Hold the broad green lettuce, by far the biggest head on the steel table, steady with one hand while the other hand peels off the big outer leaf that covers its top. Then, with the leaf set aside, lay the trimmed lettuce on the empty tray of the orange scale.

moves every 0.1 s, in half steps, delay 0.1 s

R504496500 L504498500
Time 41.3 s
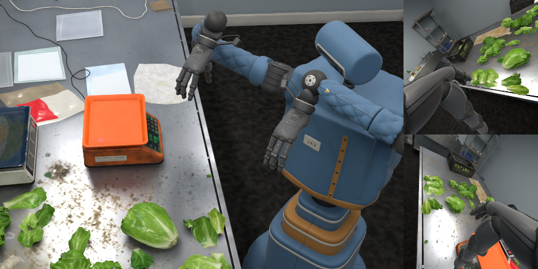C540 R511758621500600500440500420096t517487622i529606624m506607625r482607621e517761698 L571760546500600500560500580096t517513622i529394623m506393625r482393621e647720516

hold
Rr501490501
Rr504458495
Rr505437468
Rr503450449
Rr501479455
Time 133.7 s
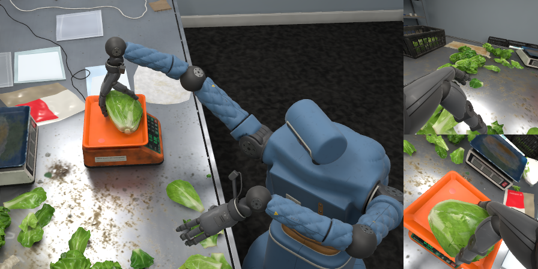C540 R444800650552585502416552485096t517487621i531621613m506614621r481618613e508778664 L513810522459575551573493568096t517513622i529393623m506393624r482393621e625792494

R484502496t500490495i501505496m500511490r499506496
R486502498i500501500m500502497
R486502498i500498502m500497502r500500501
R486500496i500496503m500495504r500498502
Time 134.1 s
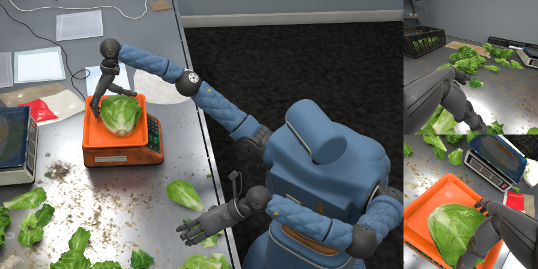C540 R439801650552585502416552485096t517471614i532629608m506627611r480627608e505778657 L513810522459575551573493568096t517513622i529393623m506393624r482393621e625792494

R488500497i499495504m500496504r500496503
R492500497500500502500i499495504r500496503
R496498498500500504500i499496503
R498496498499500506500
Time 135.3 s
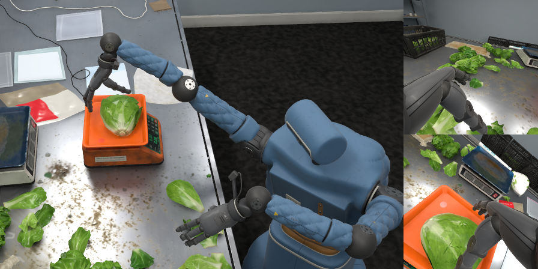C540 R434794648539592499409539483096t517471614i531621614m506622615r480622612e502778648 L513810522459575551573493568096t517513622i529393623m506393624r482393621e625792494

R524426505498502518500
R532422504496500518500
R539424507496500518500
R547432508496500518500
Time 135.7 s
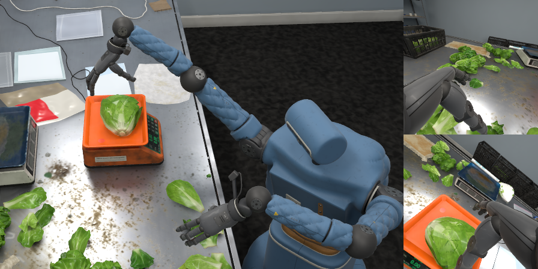C540 R438778649527596497405526483096t517471614i531621614m506622615r480622612e509770652 L513810522459575551573493568096t517513622i529393623m506393624r482393621e625792494

R549444510498500514500
R543458509499500510500
R534472504499500506500
R522486503
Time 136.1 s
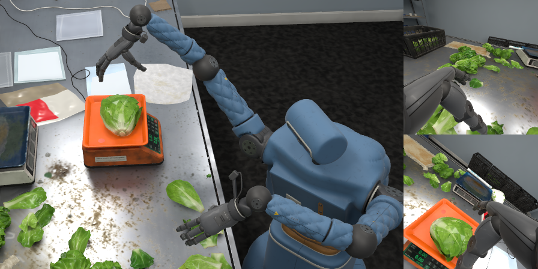C540 R447768651517598495403516483096t517471614i531621614m506622615r480622612e519765663 L513810522459575551573493568096t517513622i529393623m506393624r482393621e625792494

hold
R504496500
hold
hold
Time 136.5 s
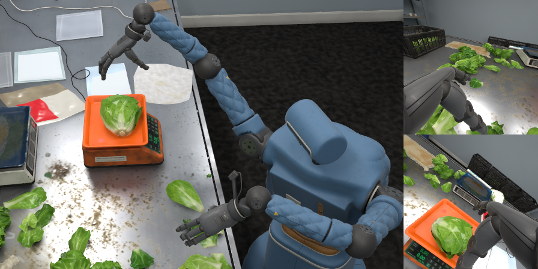C540 R448767651517598495403516483096t517471614i531621614m506622615r480622612e521765665 L513810522459575551573493568096t517513622i529393623m506393624r482393621e625792494

hold
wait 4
R504498500
hold
hold
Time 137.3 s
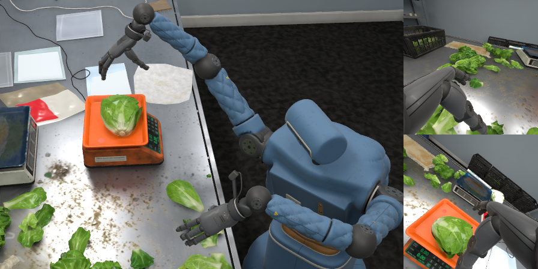C540 R448767651517598495403516482096t517471614i531621614m506622615r480622612e521765665 L513810522459575551573493568096t517513622i529393623m506393624r482393621e625792494

hold
hold
hold
hold
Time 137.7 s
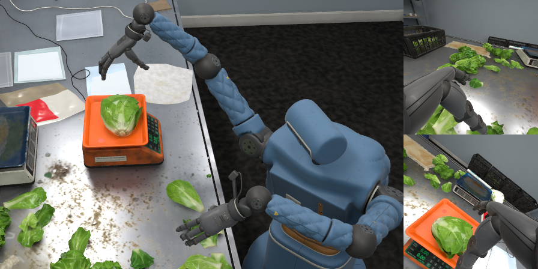C540 R448767651517598495403516483096t517471614i531621614m506622615r480622612e521765665 L513810522459575551573493568096t517513622i529393623m506393624r482393621e625792494

done
